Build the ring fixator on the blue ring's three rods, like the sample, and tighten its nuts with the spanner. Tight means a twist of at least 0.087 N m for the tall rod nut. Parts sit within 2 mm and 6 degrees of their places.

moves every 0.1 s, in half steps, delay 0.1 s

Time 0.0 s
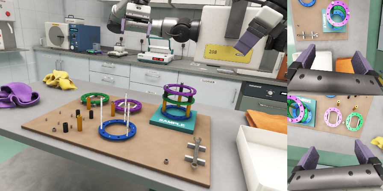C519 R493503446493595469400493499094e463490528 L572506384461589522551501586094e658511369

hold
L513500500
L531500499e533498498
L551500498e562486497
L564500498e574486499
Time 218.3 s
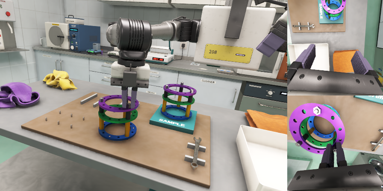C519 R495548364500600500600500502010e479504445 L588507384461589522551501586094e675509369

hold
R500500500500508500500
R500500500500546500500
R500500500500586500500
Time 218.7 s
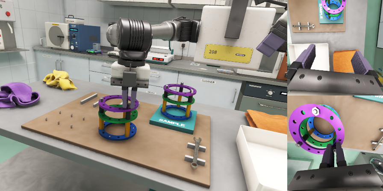C519 R495548364500600500599500488009e479504445 L588507384461589522551501586094e675509369

R500500500500604500500
R497500499500606500500
R497500499500608500500
R498500501500608500500
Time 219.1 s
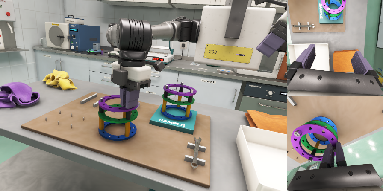C519 R495548364500600500562500421009e479505444 L588507384461589522551501586094e675509369

R498500501500608500500
R498500501498608501500
R498502501500608500500
R498502501500608500500
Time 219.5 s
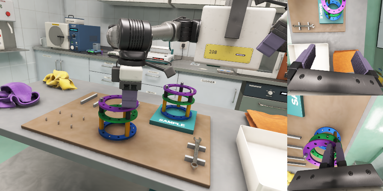C519 R495548364500600500486500401009e479506445 L588507384461589522551501586094e675509369

R498502501500610500500
R498502501501608502500
R498502501501608502500
R498502501500608500500
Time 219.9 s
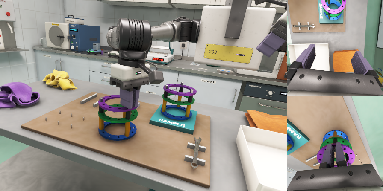C519 R495548364500600500419500441009e480508444 L588506384461589522551501586094e675509369

R498502501500608500500
R500502500500608500500
R500502500500608500500
R501502502501608502500
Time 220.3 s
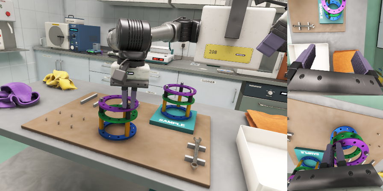C519 R495548364501600500402501518009e480509444 L588507384461589522551501586094e675509369

R499500503501608502500
R499500503498608501500
R501500502498608501500
R500502500500608500500
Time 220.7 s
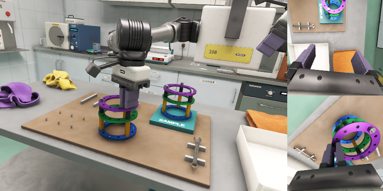C519 R495548364500600499445501583009e480511445 L588506384461589522551501586094e675509369

R500502500500608500500
R498500501500608500500
R500500500500608500500
R500500500500600500508
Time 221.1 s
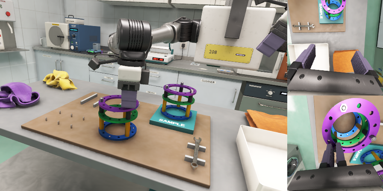C519 R495548364500600500522500598009e481513444 L588507384461589522551501586094e675509369

R500500500500564500500
R500500500500524500500
hold
hold
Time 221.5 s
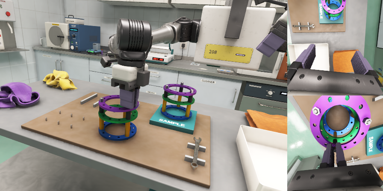C519 R495548364500600500549500587017e482514444 L588507384461589522551501586094e675509369

hold
R500500500500492500500
R500500500500454500500
R500500500500416500500
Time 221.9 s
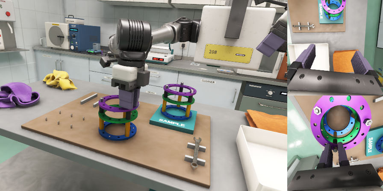C519 R495548364500600500536500593017e481514444 L588507384461589522551501586094e675509369

R500500500500396500500
R500500500500392500500
R500500500500392500500
R500500500500392500500
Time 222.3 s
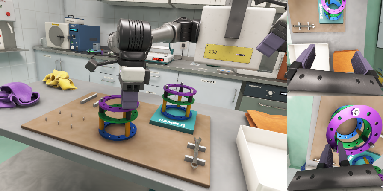C519 R495548364500600500459500591017e481512444 L588507384461589522551501586094e675509369

R498500501500392500500
R500500500500392500500
R500500500500392500500
R500500500501392502500
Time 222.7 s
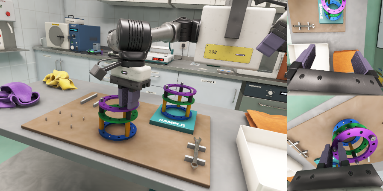C519 R495548364500600500406500534017e480510445 L588507384461589522551501586094e675509369

R500498500501392502500
R500500500500392500500
R500500500502392499500
R500500500502392499500
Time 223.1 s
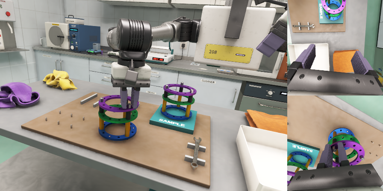C519 R495548364500600500410500456017e480508445 L588507384461589522551501586094e675509369

R502500499500392500500
R500500500500392500500
R500500500500392500500
R500500500500392500500
